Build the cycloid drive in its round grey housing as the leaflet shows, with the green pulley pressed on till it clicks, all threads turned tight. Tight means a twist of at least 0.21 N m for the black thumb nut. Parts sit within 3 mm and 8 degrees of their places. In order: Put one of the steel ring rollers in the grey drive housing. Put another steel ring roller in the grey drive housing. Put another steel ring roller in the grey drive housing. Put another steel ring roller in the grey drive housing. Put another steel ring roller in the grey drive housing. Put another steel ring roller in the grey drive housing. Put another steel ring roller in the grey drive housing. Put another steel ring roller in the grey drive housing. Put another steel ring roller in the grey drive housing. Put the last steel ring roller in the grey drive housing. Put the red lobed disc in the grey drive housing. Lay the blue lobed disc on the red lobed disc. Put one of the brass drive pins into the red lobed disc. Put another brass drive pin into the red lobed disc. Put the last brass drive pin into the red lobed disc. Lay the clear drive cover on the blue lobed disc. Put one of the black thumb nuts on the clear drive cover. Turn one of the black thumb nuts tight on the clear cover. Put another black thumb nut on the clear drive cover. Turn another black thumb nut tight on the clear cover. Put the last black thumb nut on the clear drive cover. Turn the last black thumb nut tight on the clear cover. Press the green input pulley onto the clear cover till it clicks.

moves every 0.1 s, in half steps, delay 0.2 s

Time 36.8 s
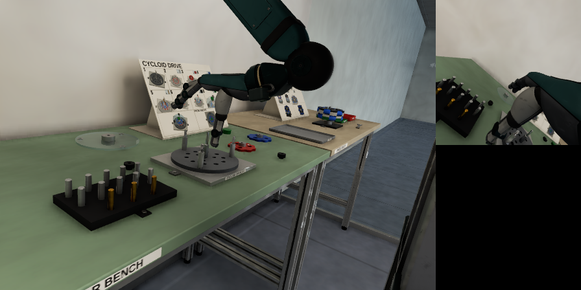C516 R491534397459588523428453551096t515488623i521606624m504606625e482438407

hold
Rm500498500
Ri498500500m500481499
Ri496500500m500456485
Ri495500500m501445462
Rm502460457
Ri498500500m502483470
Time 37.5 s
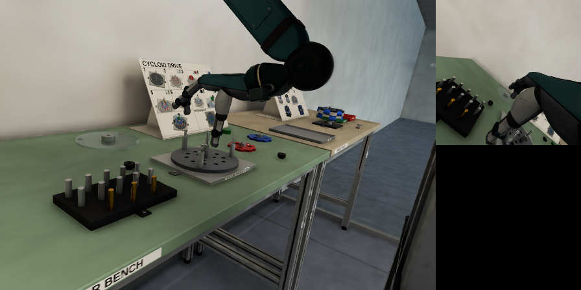C516 R491534397459588523428453551091t515488623i519605624m504583622e482438407

hold
Rm500499493
Rt500501500i500499500m500500495
R493502505498500498500t500511501i500489501
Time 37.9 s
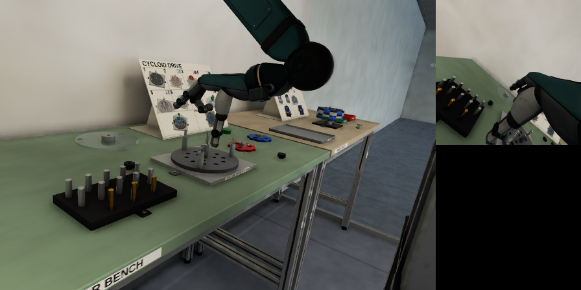C516 R491534397459588523428453551072t515488623i516605624m506544579e482438407

R480506511497500494500t500513501i500487501
R458514525492498485500t500515501i500485501
R436524538487496476500t500513500i500486500
R421528546486496472500t500513500i500487500
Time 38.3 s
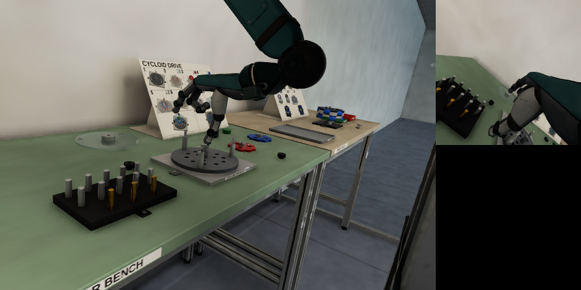C516 R488535398462590521426457552054t515499624i516593625m506544575e482435407

R417528549484496470500t500513500i500488500
R417528549482496469500t500512500i500488500
R418528549482496469500t500510500i500489500
R438526540487498476500t500509500i500495500
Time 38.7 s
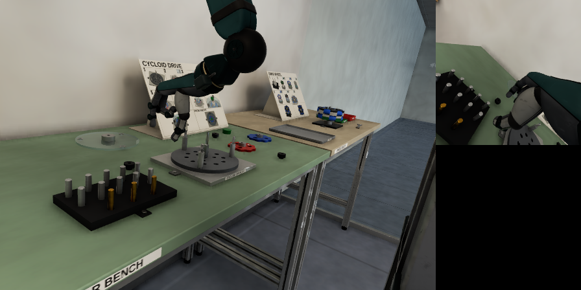C516 R471542408481598510418479553030t515515624i516577625m506544575e481416407

R464522523492498485500t499500500i500499500
R484516510t500502499i500495499m500500499
R496508501498500498500t500503500i499498500m500500499
R500502500t501504499i500497499
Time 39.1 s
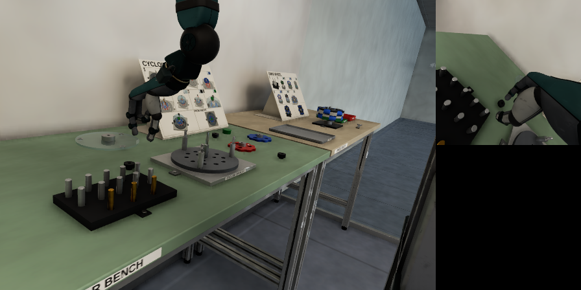C516 R460547414496600502415496553019t515522625i516569625m506544574e482408406

Rt501507499i501494499m500500498
Rt500501500i500499500m500500501
Rt500503500i500497500m500500499
Rt499500500i499501500m500500501
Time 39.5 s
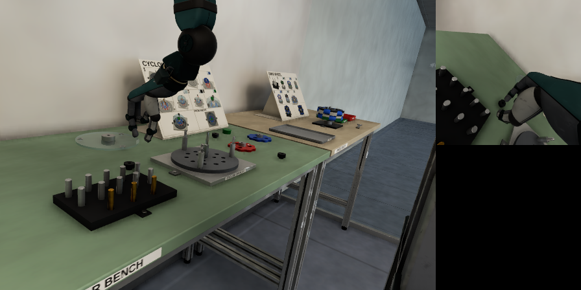C516 R460548414497600502415496553011t516528623i516564624m506544573e481409406

Rt499498501i499503501m500500501
Rt499499501i499503501
R501510496500498500500
R497522490500496500500
R496544485500496500500
R496568485500496500500
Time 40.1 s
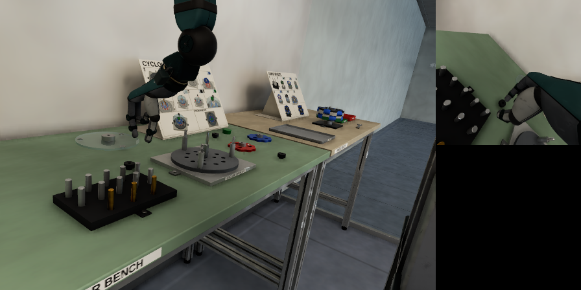C516 R460548414497600502415496553013t515527625i515567626m506543574e481409406

R499570490
R501550496500498500500
R500526498
R500510498
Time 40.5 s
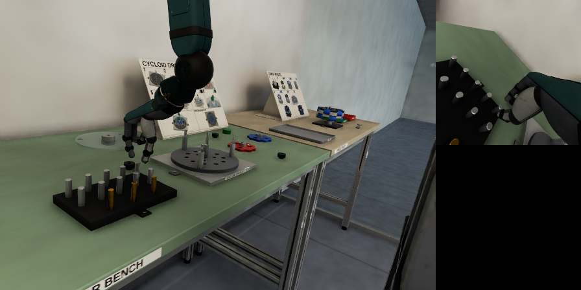C516 R459560411497600502414497550013t515528625i515567626m506543574e479422404

hold
hold
R500500502
hold
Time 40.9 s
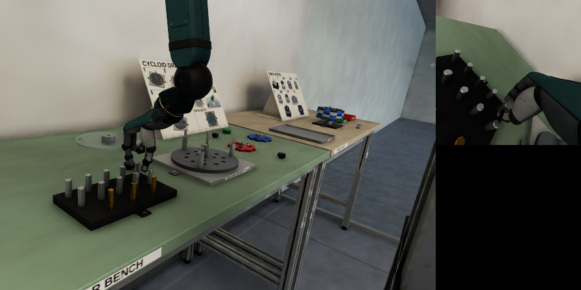C516 R459565411497600502413497550013t515528625i515567626m506543574e479426404

R500500500
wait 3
R498500500t500503500i500497500
Rt500506500i500494500
Rt500506500i500494500
Rt500506500i501493500
Rt500505500i501493500
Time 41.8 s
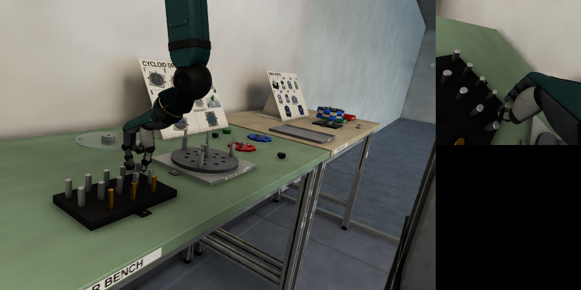C516 R459565411497600502413497550009t515530625i515564626m506543574e479426404

Rt500505500i501493500
Rt500503499i500496499
Rt501508497i501491497m500500499
Rm500500497
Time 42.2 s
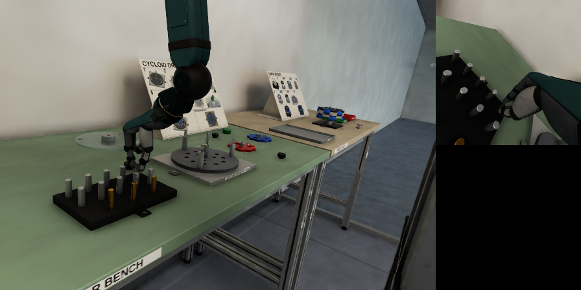C516 R459565411497600502413497550001t515535625i516558626m506543574e479426404

R500490502t500505499i501495499
R502478502t499504499i501496499m500500497
R512464516500504500500t500505499i501495498m500500497
R527456538500512500500t500506498i501494498m500500497
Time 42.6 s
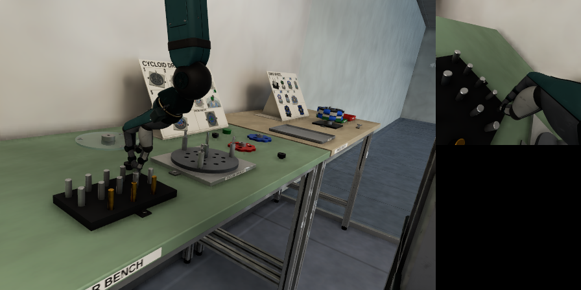C516 R459564411497600502413497550000t516540624i517552625m506544572e479425404

R540460560500520500500t500507498i501493498m500500497
R548470573500524500500t500508497i501492497m500500497
R553478582500526500500t500509497i501491496m500500497
R557482585500526498500m500500497
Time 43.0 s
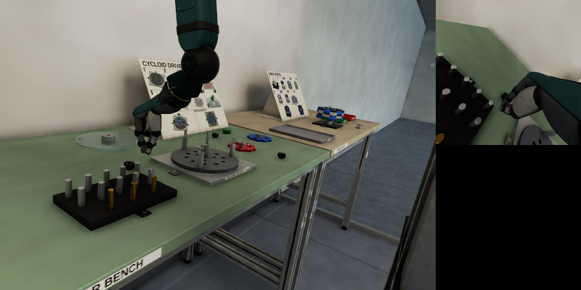C516 R464556418497600502418496557000t516541624i517552625m506544568e483417410

R559482587500526498500m500500497
R559484585500526500500m500501498
R559488585500526500500t500502500i500498500
R561492587500524500500t500501500i500499500m500500501
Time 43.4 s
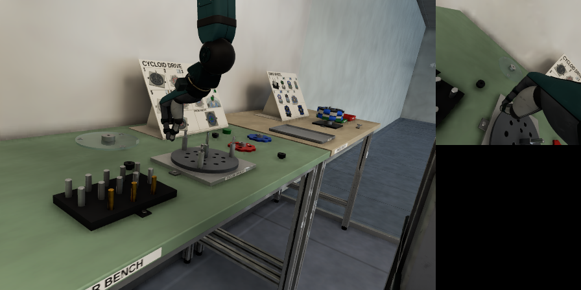C516 R475552436498600502430497572000t515541624i517551625m506544564e494412422

R561494587502524500500t500501499m500500503
R561498585500524500500t500503499i501497499
R554512578500520498500t500503499m500500503
R534516547
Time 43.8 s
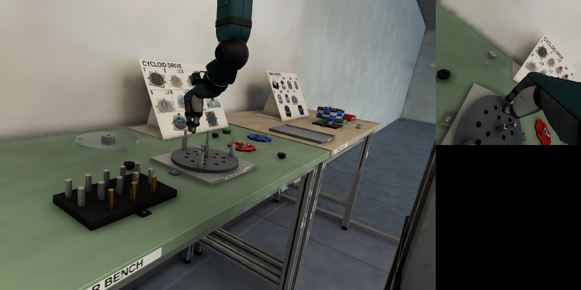C516 R487550454498600503445497584000t515540624i516552625m506544565e506410432

R514510516502504500500
hold
hold
R487496504500498500500t500502499m500500501
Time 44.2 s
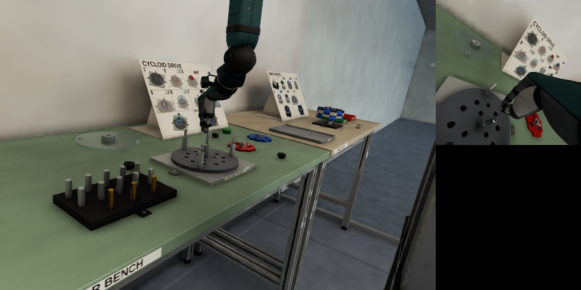C516 R494552465498600503453497588000t515540624i517552625m506544567e513412436

R469492506500494500500t500498500i499502500m500499502
R445488490500488500500t500490500i499510500m500499505
R428486468498482500500t500487501i498514500m500500506
R427488442500478498500i499512500m500500502
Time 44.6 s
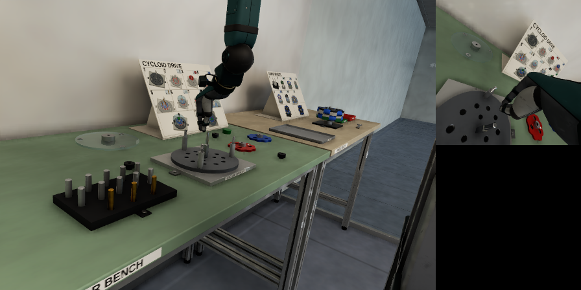C516 R491551465498600503452496588000t515540624i517553625m506544568e512412435

R438492421500476500500i499507500m500500502
R446494410500478500500
R450498406498478500500
R455500403500476500500t500499500
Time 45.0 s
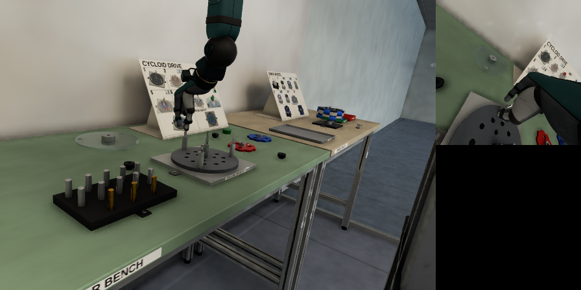C516 R477549454498600503439497579012t515528625i515566625m507543573e502409428

R459500401500476500500
R459500399500476500500
R459502401498474500500
R461508404498474500500
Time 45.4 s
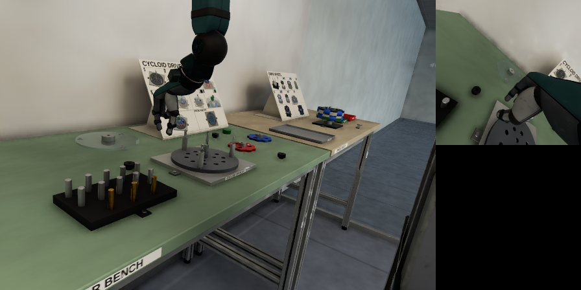C516 R468548434498600502426497567013t515527625i515567625m507543574e491408418

R465514414500478500500
R477522444500486502500
R489526476
R497518494498498500500
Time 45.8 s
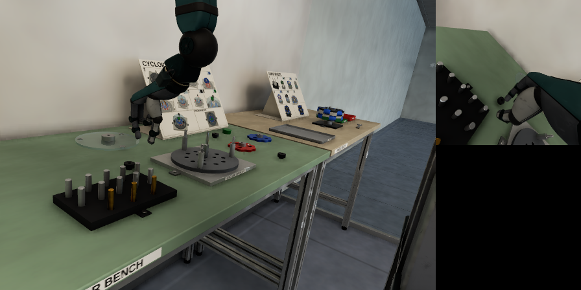C516 R461550414498600502415498552014t515526625i515567625m507543574e481410406

hold
R498500498
hold
hold
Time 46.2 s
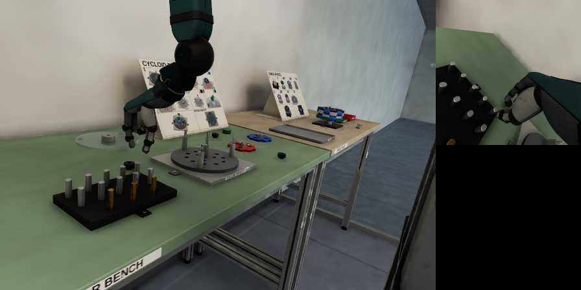C516 R459554411498600501413498550014t515526625i515567625m507543574e479414404

hold
R500510500502500502500t500501500i500499500
R500522500
R500538500
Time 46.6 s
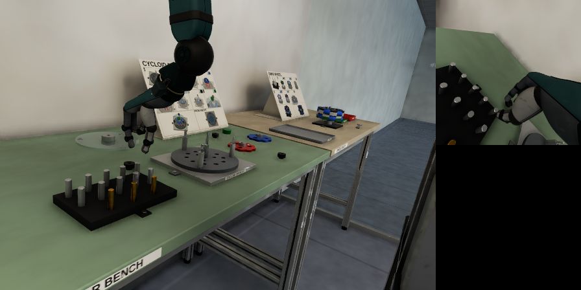C516 R459554411498600501413498550014t515526625i515567625m507543574e479414404

R502548500
R502540500
R500526500
R500514500
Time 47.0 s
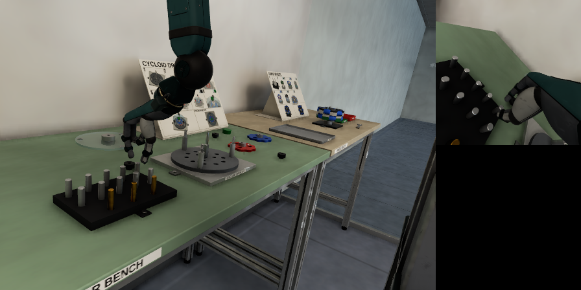C516 R459561411497600502413497550012t515527625i515566625m507543574e479422404

hold
hold
hold
hold
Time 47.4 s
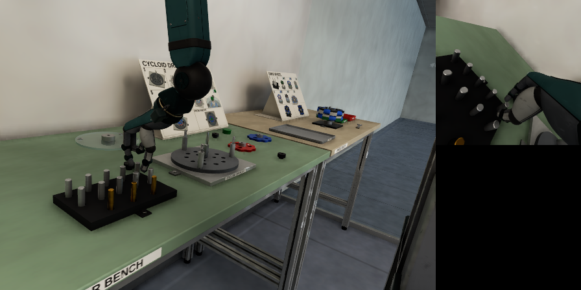C516 R459565411497600502413497550012t515527625i515566625m507543574e479426404

R500500502
Rt500506500i500495500
hold
Rt500506500i500495500
Rt500505500i501495500
Rt500505500i501495500
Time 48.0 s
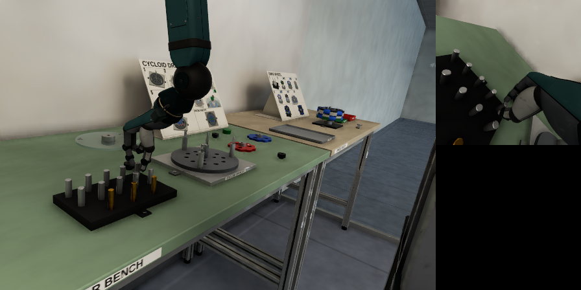C516 R459565411497600502413497550007t515531625i515563625m507543574e479426404

Rt500505500i501495500
Rt500503499i500497499
Rt501507497i501493497m500500498
Rt501511496i502490496m500500497
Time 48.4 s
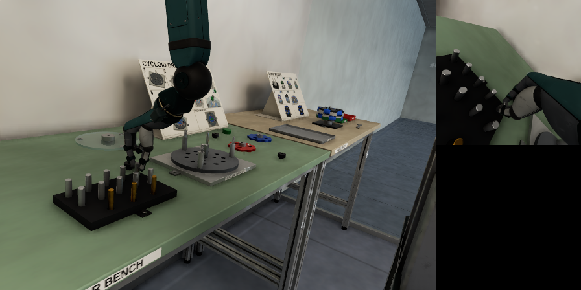C516 R459565411497600502413497550001t515535625i516559626m507543574e479425404

Rm500500497
Ri501490497m500500497
Rm500500497
Rm500500497
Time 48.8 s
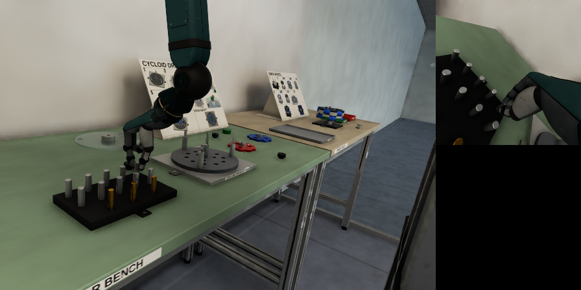C516 R459565411497600502413497550000t515536624i517558625m507543571e479426404

Rt501507498i501493498m500500497
Rt501505499i501496499m500500497
R500498500
R500486500m500501499
R503472505500502500500
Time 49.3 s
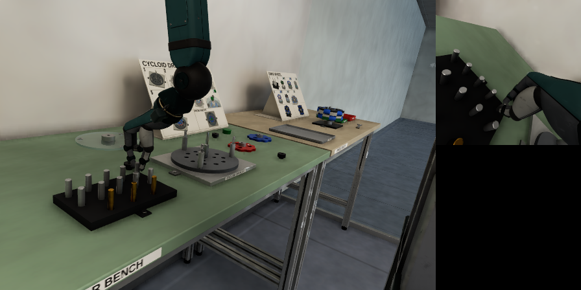C516 R459565411497600502413497550000t515536625i516558626m507544567e479426404

R517460523500508500500
R530456545500516500500
R544464565500522500500
R554474578500524500500t501506498i500495498
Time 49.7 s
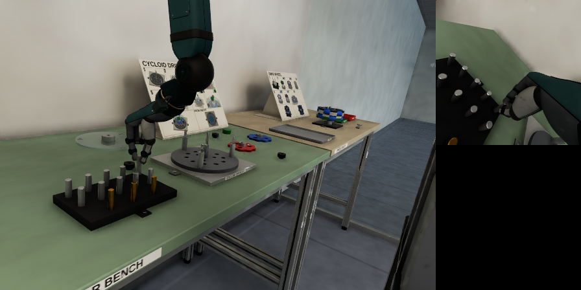C516 R460561412497600502414496551001t515536625i516558626m507544566e480420406

R557480583500526500500
R557482585500526500500t501507498i500494498
R557484585500526500500i501493498m500500499
R559486585500526500500t501508497i501492497m500500498
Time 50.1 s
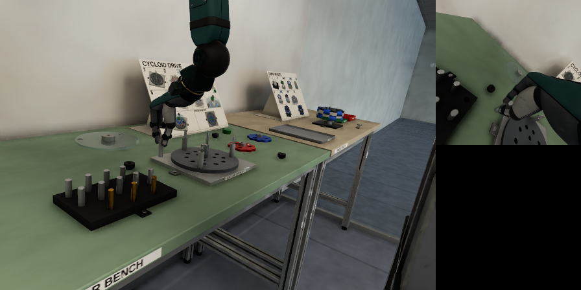C516 R471553429497600502425496566001t515536625i516558625m507545566e489414417

R559488587500526500500t502509497i502491497m500500497
R561492587500524498500t502510497i502490497
R561496587502522498500
R559502585502522500500
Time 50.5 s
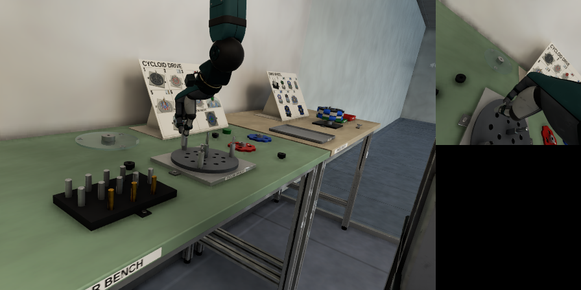C516 R482550447497600502440496580000t515536624i516558625m507545564e501410428

R553522572500520500500
R542540558500514500500
R526542534500508500500
R513534512
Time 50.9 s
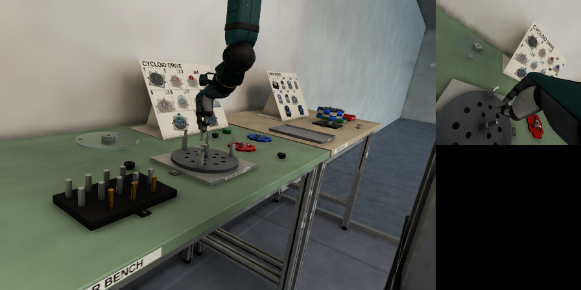C516 R494552464498600503454496589000t516536624i517558625m507545563e513412436

R504518503
R502506500t501507498i500493498
Rt501504499i500496499m500500501
Rm500500502
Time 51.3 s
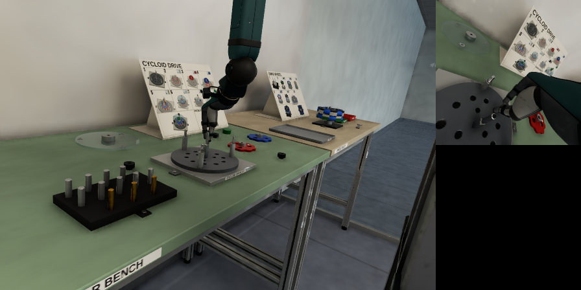C516 R497559468498600503457497590000t516536624i517558625m507545563e516419438

hold
Rm500500502
hold
R500500500500500500500
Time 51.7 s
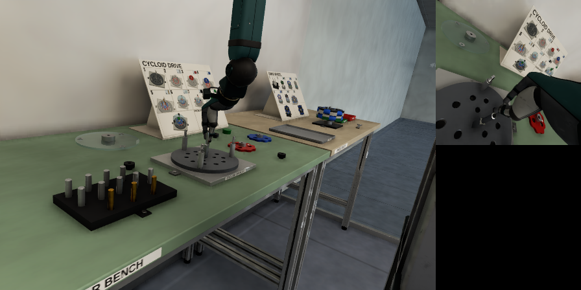C516 R497559468498600503457496590001t516536624i516558626m507545565e516419438

hold
R500504502
R497508504
R497510504
R500512500
R500512498
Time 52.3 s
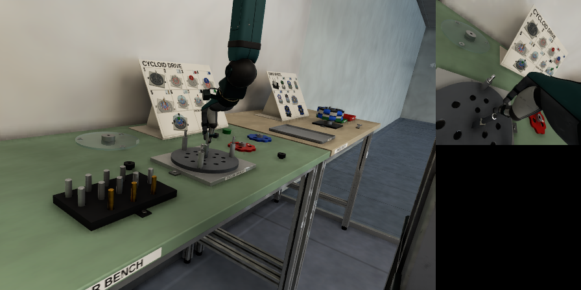C516 R497560469498600503457496590001t516536625i516558626m507545566e516420438

R500510500
hold
R500502500
hold
